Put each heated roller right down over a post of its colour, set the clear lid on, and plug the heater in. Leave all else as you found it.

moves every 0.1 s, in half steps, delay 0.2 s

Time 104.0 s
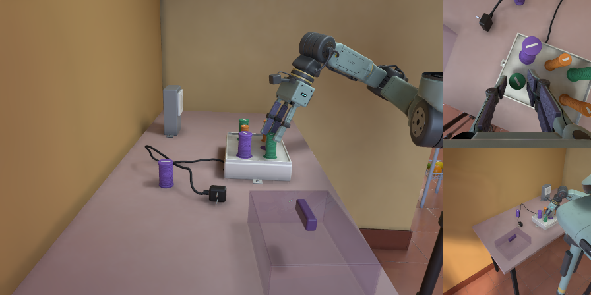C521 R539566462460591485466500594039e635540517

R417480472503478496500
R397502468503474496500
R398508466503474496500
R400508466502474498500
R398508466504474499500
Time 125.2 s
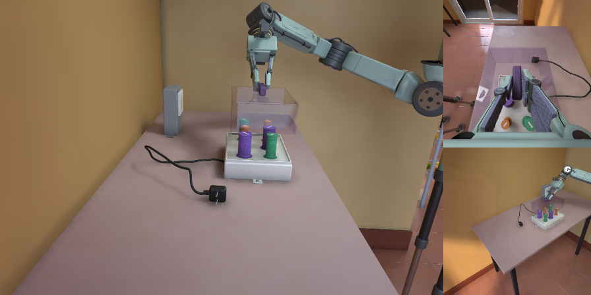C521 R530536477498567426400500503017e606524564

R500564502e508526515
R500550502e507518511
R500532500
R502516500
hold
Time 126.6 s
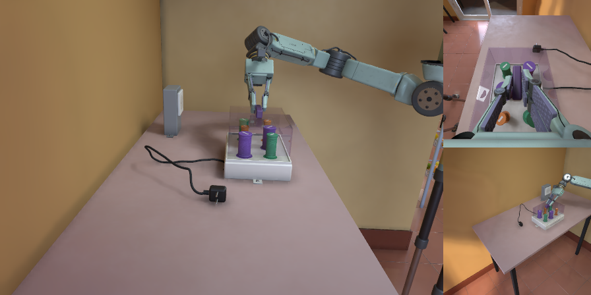C521 R529553482497568426400500503017e608532569

R500510500
R500510502
R500510502
R500510500
R500510500
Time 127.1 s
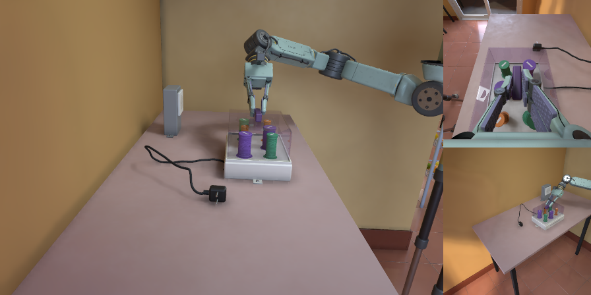C521 R529556482497567426400500503017e608534569

R502510500
R502508500
hold
hold
R500500500
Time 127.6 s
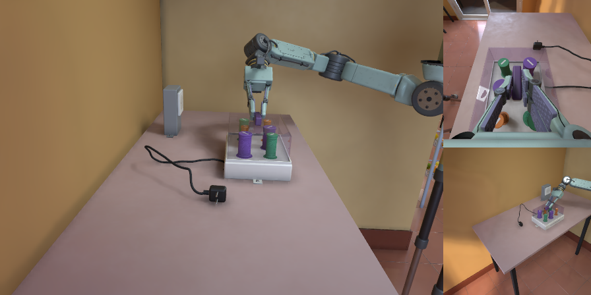C521 R529558482497567426400500504017e608535570

hold
hold
hold
R500498500
hold
hold
hold
R500500500500500500516
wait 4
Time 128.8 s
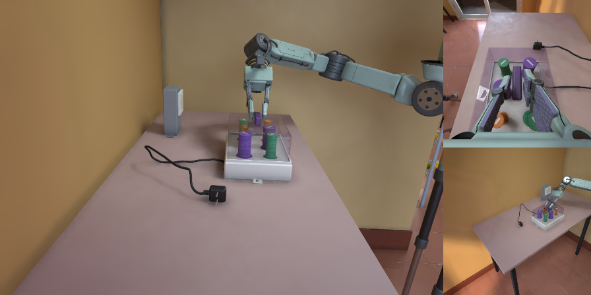C521 R529558482497567426400499503028e608535570

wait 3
R500490502
R499478504
R501454508
R501436510
R501430508
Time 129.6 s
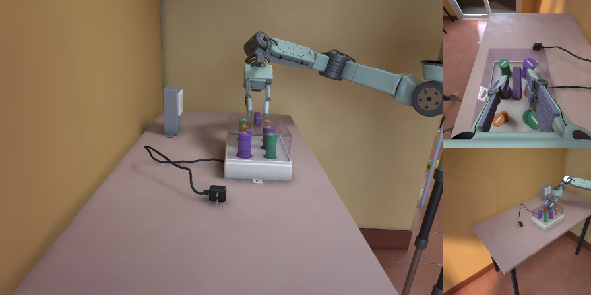C521 R529556482497567426400500503034e608534569

R501440504
R500456502
R500474502
R500488500
hold
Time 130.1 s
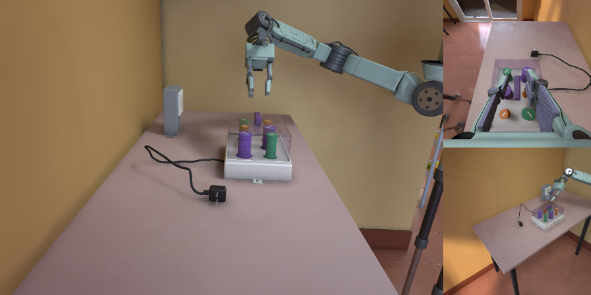C521 R529541484497567426400500503034e608527567

hold
hold
B504500500
B516501500
B532502500
B546502501
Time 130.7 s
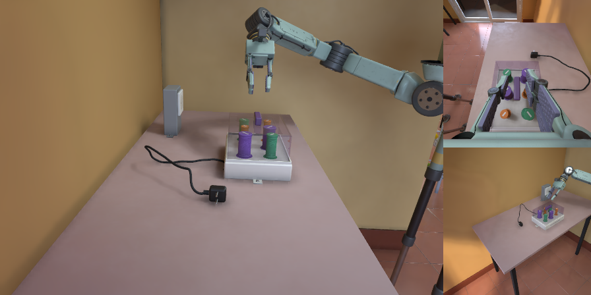C521 R529539484497567426400499503034e608526567

B553502501
B552502501
B544502500
B529502500
hold
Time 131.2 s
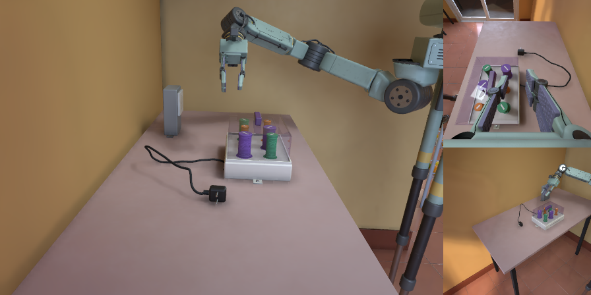C521 R507540490497567426400500503034e586526573

hold
hold
hold
hold
hold
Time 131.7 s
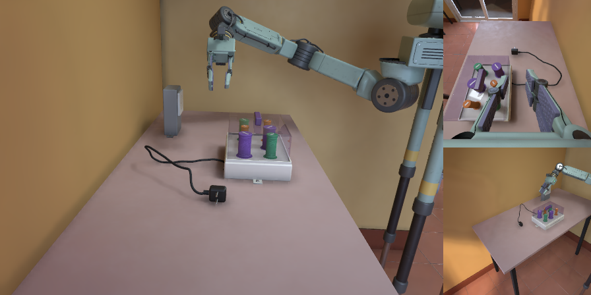C521 R500539491498567426400500503034e579526575

R500500498500500500524
R500508484502500500500
R501516466506500499500
R505526438512502500500
R506536416516504500500
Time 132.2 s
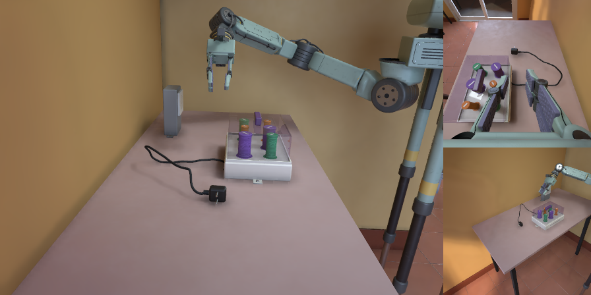C521 R500541489497568427400500503034e579526574

R505542404518504499500
R504544400520504499500
R504542400520502499500
R506542402518502499500
R506542398518504499500
